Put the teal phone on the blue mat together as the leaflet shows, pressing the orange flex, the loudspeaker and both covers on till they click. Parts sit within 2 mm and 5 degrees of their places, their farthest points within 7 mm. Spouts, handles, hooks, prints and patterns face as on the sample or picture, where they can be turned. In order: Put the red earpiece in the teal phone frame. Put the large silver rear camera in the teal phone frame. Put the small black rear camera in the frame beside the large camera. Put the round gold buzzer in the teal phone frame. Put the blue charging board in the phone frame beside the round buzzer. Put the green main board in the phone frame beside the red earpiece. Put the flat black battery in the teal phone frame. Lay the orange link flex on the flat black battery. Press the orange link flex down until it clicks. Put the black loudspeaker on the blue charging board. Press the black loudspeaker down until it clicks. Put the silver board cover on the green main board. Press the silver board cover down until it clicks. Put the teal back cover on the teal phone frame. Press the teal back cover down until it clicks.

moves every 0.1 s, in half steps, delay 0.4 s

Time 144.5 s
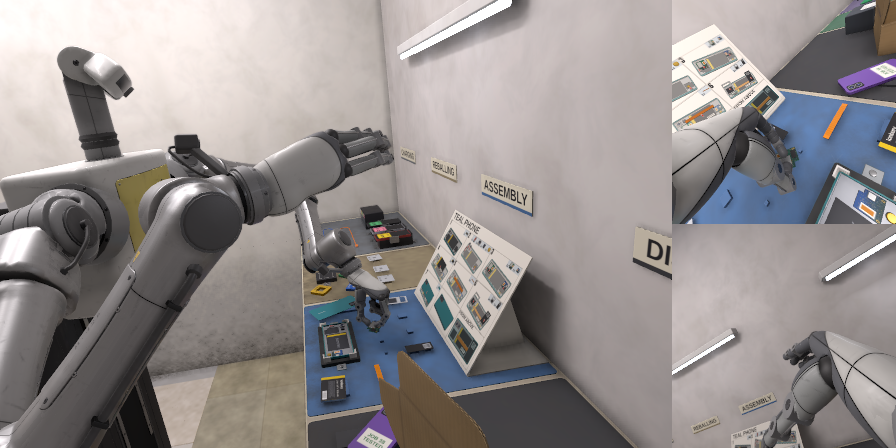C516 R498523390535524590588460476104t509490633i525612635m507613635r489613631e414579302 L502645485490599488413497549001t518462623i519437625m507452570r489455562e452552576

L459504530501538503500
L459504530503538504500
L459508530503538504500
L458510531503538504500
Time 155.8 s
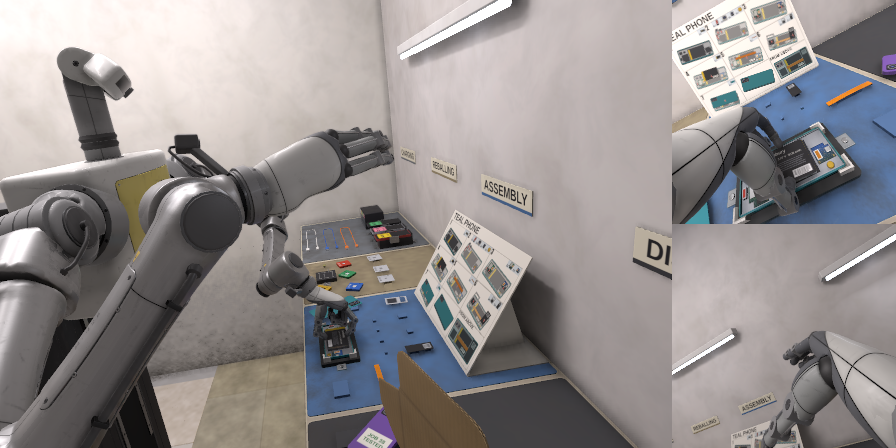C516 R498523390535524590588460476104t509490633i525612635m507613635r489613631e414579302 L479654490500598483401498487031t514482623i517418624m507452568r489454560e430582578

hold
L498500499496500500500
L498502499492500502500
L497504501
L499504502
L501502498
L502500496
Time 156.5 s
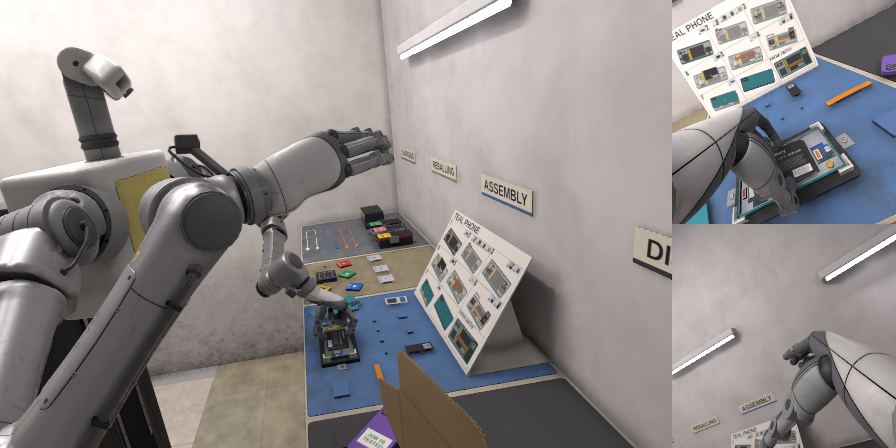C516 R498523390535524590588460476104t509490633i525612635m507613635r489613631e414579302 L479655489499598480401497488031t514482623i517418624m507452568r489454560e429582578

L499500497499500497500
L497500501497500496500t501493499i500506499r500499500
L497500501497500496500t500498500i500502500r500499500
Lt500501500i500500501r500501500
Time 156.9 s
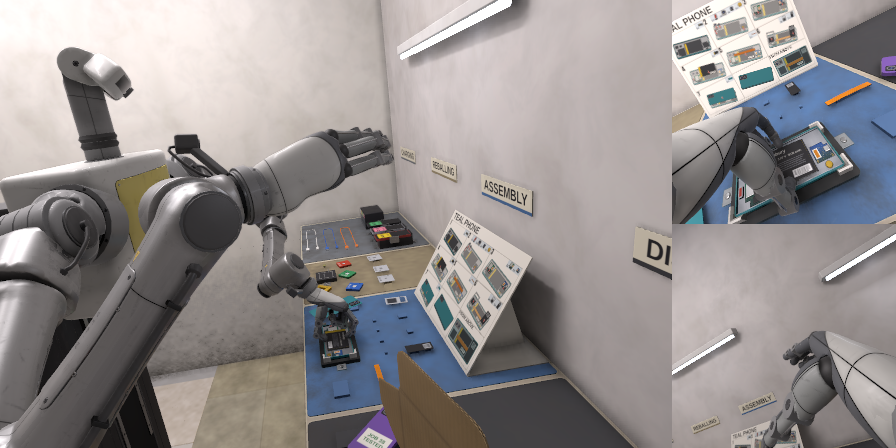C516 R498523390535524590588460476104t509490633i525612635m507613635r489613631e414579302 L479655489499598479401496488031t514482623i517418624m507452568r489454560e429582578

Lt500501501i501499501r500501500
L497498501
Li500499500m500501503r500501503
Li499499500m500500506r500501506
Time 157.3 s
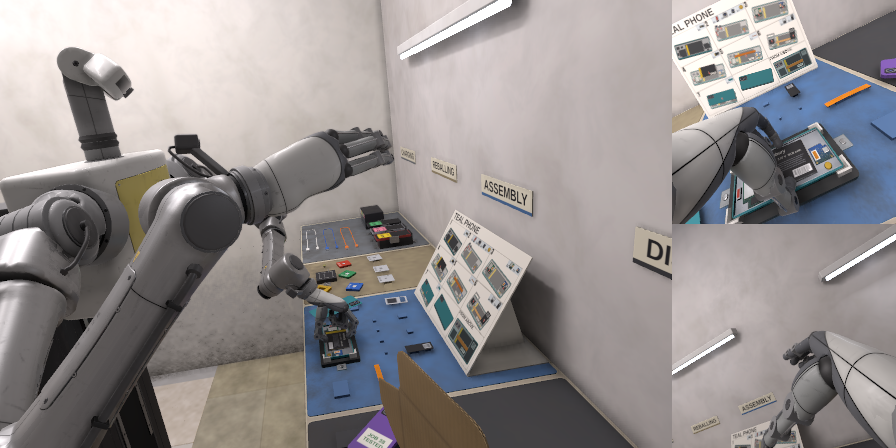C516 R498523390535524590588460476104t509490633i525612635m507613635r489613631e414579302 L480656489501598478401498488031t514482624i516418624m507452568r489453560e428583578

Li499499500m500502508r500503507
L497492501m500501508r500501506
L500484500t500499498i500501498m500500507r500500506
L507474492498498499500t501495498i501505499e517488498
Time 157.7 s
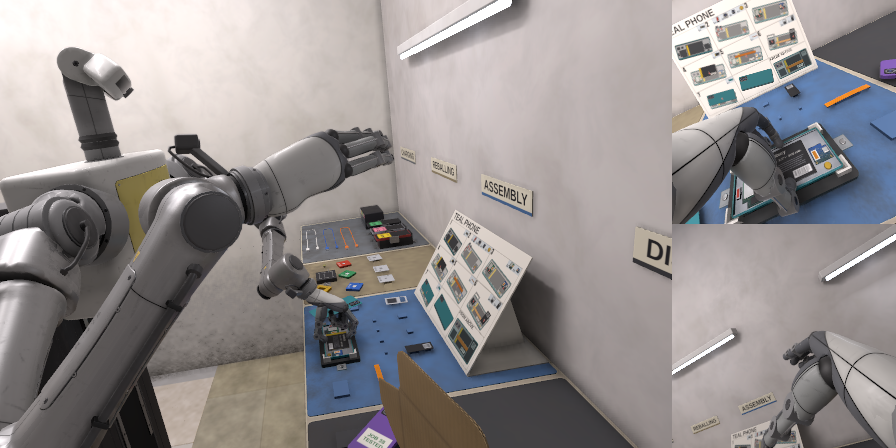C516 R498523390535524590588460476104t509490633i525612635m507613635r489613631e414579302 L479655489501598478401498488032t514483624i517417625m507453570r489455561e428583579

L514466483t502492498i501508499r500500503
L530466466496496498500t502490499i501510500
L543472451495494497500t501492500i501511500
L557482438494492494500t501495500
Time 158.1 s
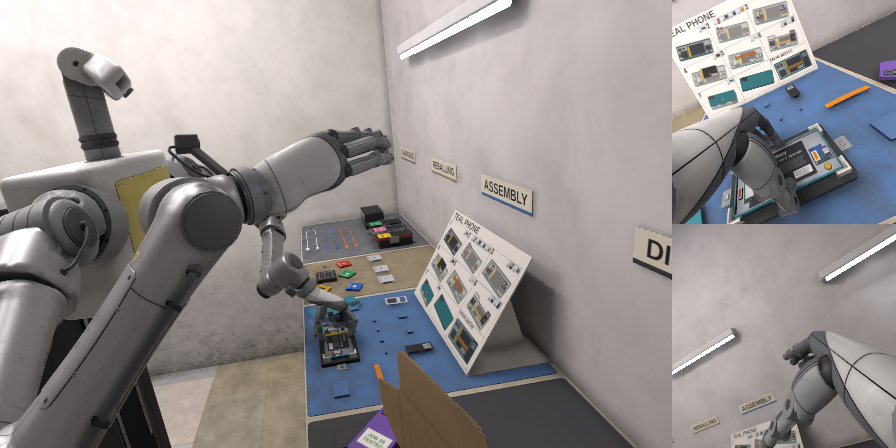C516 R498523390535524590588460476104t509490633i525612635m507613635r489613631e414579302 L480653489501597478401498487031t514482624i516417624m507453579r489457570e429582579

L562494433494492494500t501496500i501505500e554530439
L559506434493492496500t501496500i501504500e551530437
L552514442495492497500t501495500e540532440
L538524455496494495500t501495500i500502500e523530449
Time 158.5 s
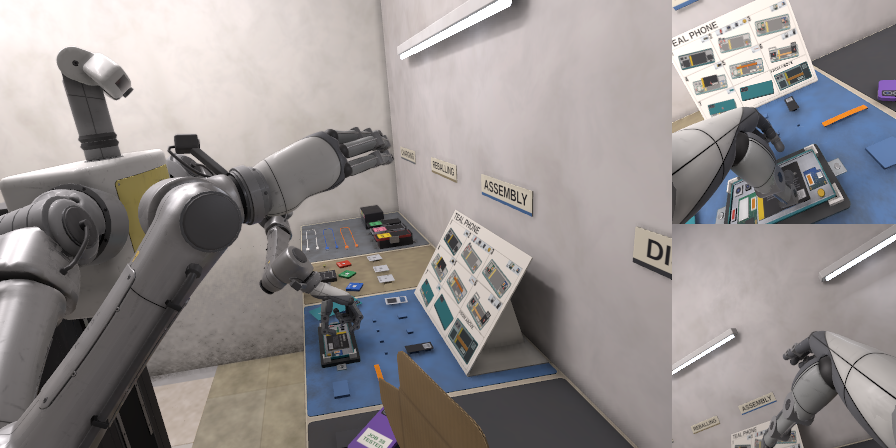C516 R498523390535524590588460476104t509490633i525612635m507613635r489613631e414579302 L487647480503597475401499484015t516472622i518429624m507453580r489457572e437585571

L526528469t500497499i500503499m500500499r500500499
L513526484t500499500i499500500m499500500r499500500
L503518495498498499500t500499500r499500500
L497508501i500499500r500500501
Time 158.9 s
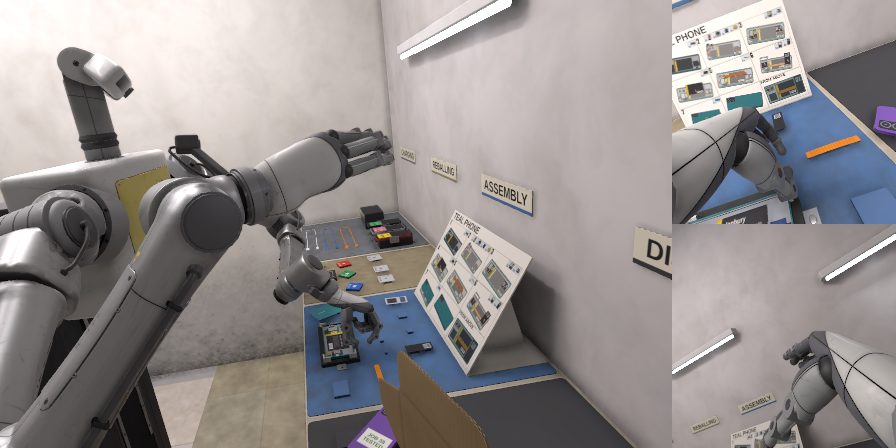C516 R498523389535524590588460476104t509490633i525612635m507613635r489613631e414579302 L500649467507596471402501478008t517467622i519434624m507453580r489457572e446591559

L498502504r501500500
hold
hold
hold
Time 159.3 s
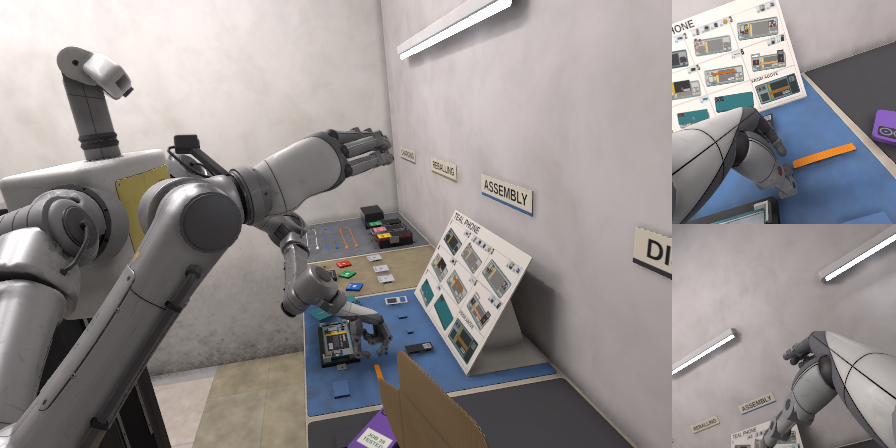C516 R498523389535524590588460476104t509490633i525612635m507613635r489613631e414579302 L503654463509595470403502477005t517465622i518434624m506453580r489457571e446594556

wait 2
L498498495
L501500489
L501508485500502500500
L502516483
L501516489
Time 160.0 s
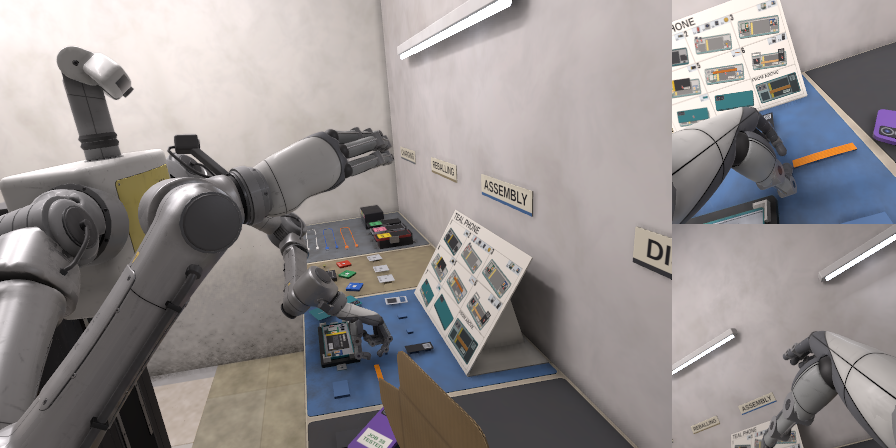C516 R498523389535524590588460476104t509490633i525612635m507613635r489613631e414579302 L503655464509595470403502477005t517464622i519434624m506453580r490457571e446594556

L499512497
hold
hold
L499500502
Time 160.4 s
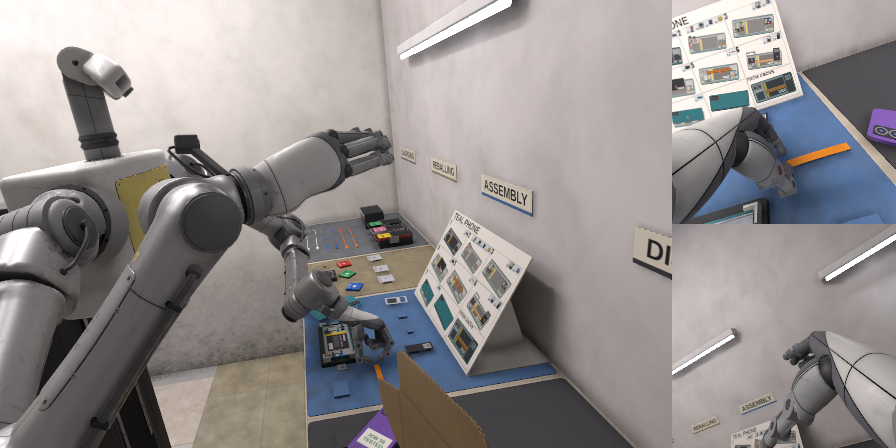C516 R498523389535524590588460476104t509490633i525612635m507613635r489613631e414579302 L503657460508595470403502478005t517464622i519434624m506453580r490457571e446596552

Lt500497500i500503500
Lt501495500i500505500
hold
Lt501495500i501505500
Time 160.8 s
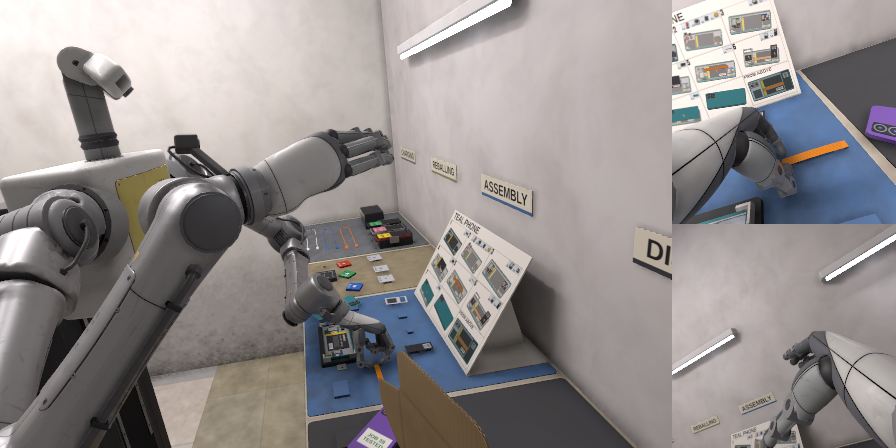C516 R498523390535524590588460476104t509490633i525612635m507613635r489613631e414579302 L503658460508595470403502478005t517464622i519434624m506453580r490457571e446597552

Lt501495500i501505500
Lt500498499i500503498m500500499
Lt500497498i500505497m501500497r500500497
hold
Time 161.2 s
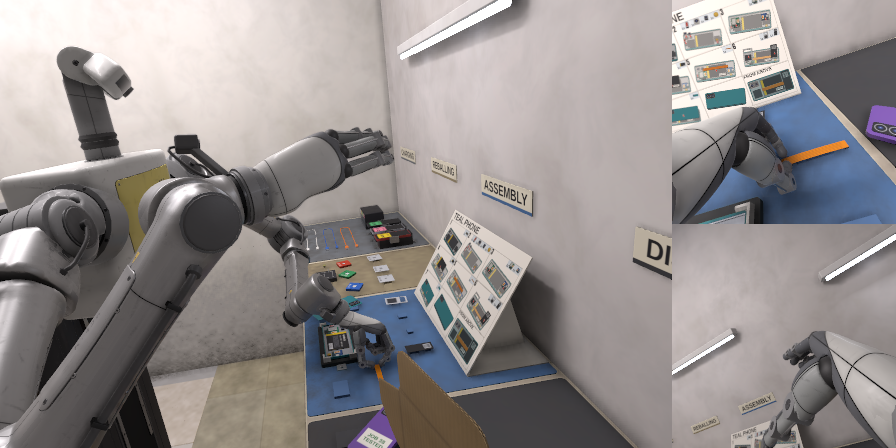C516 R498523389535524590588460476104t509490633i525612635m507613635r489613631e414579302 L504658460508595470403502478000t518460622i519437624m506453580r490457571e446597552

Lt501494498i501506498m500500496r500500497
Lm500500497r500500497
hold
Lm500500497r500500497
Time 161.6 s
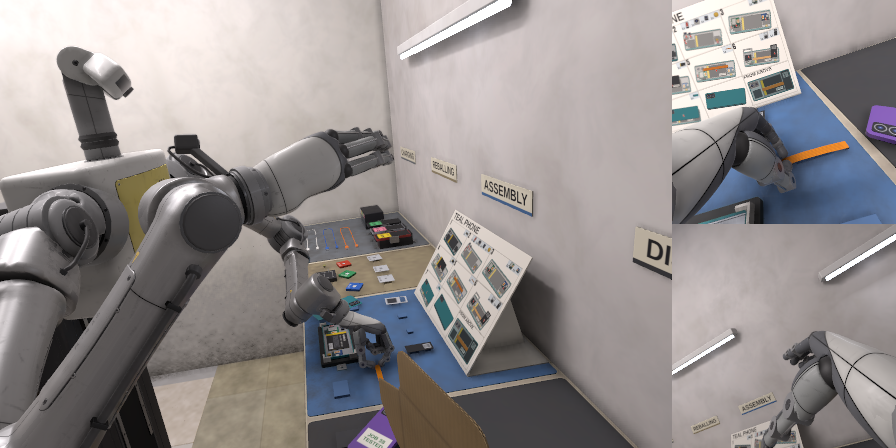C516 R498523389535524590588460476104t509490633i525612635m507613635r489613631e414579302 L504658460508595470403502478000t518460623i519438624m507453578r490457570e446597552

hold
L497494501496500498500m500500497r499499498
L497488501490500497500
L499480502485500499500e492492518
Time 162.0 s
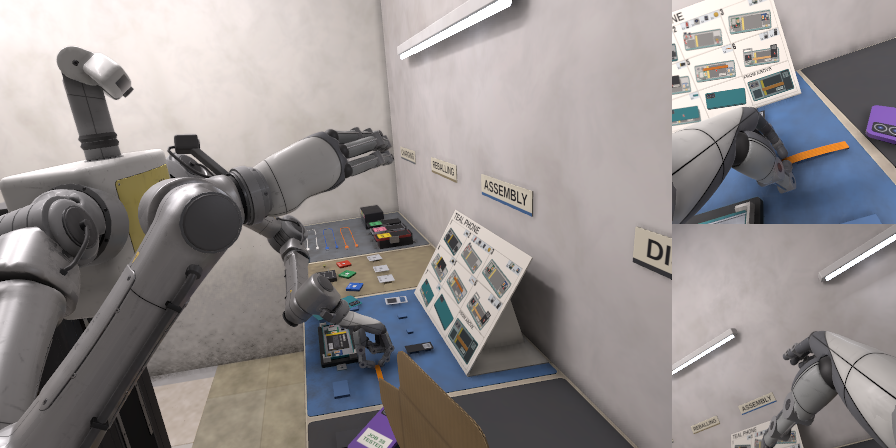C516 R498523389535524590588460476104t509490633i525612635m507613635r489613631e414579302 L504658460508595470403502478000t518460623i519438625m507453575r490457566e446597552

L497472501482500499500e493490521
L498462499483500498500e493490521
L498458499483500498500e494490519
L492458510488500498500
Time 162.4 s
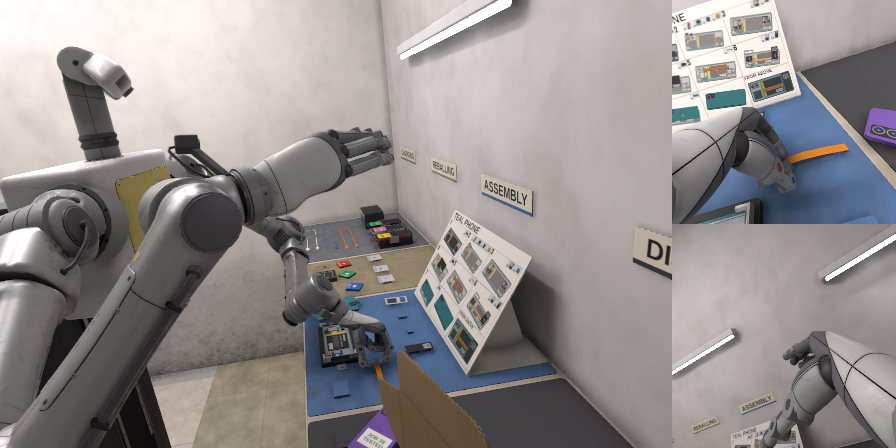C516 R498523389535524590588460476104t509490633i525612635m507613635r489613631e414579302 L504657460509594466403502478000t518460623i519438625m507453572r489456564e444596554

L482468529494500499500
L468478551
L454486571499502502500e454468564
L446492582e444458572
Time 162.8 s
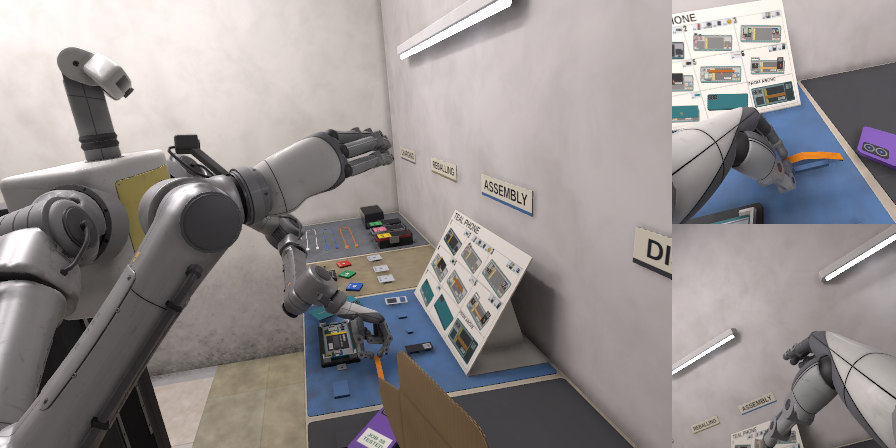C516 R498523390535524590588460476104t509490633i525612635m507613635r489613631e414579302 L503649459510589455403500478000t518460623i519438625m507453572r489456564e443594559

L442496589500502500500e434454574
L441500591502502501500e429452571
L440504593e424448568
L443508587e424448559
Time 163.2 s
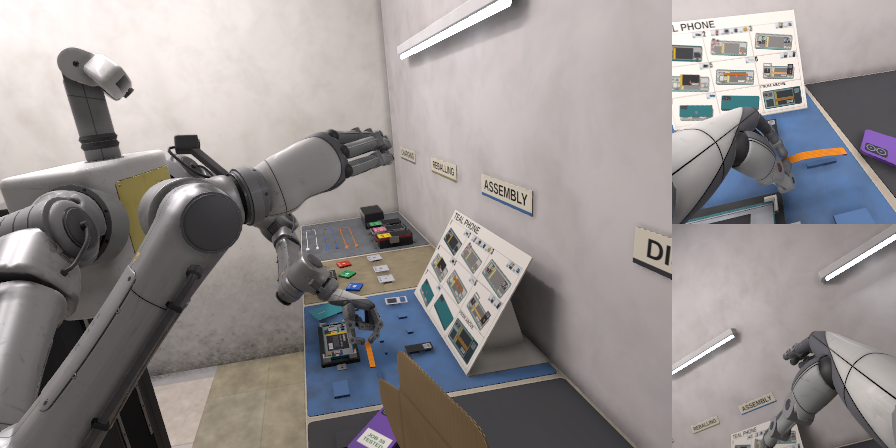C516 R498523389535524591588460476104t509490633i525612635m507613635r489613631e414579302 L496645470510588454402500478000t518460623i519438625m507453572r489456564e433588572

L447512580500502500500
L458522564
L474536538
L489538517
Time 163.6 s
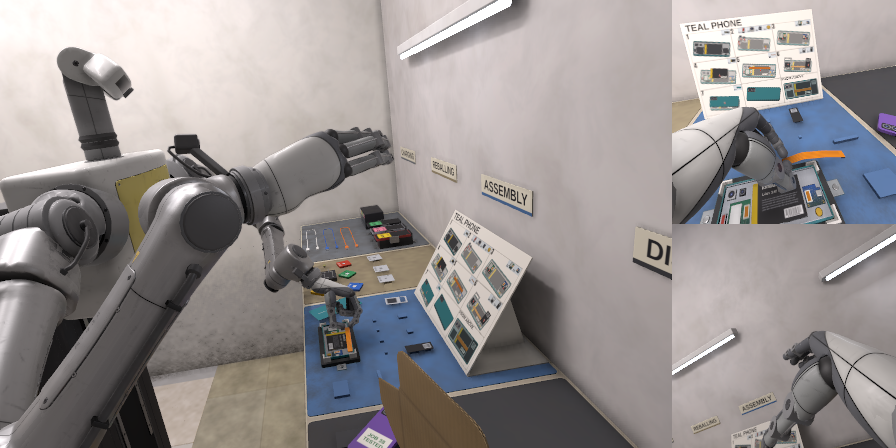C516 R498523390535524591588460476104t509490633i525612635m507613635r489613631e414579302 L484645489509589455402499479000t518460623i519438625m507453572r489456564e417577586

L497530505
L500518500
hold
hold
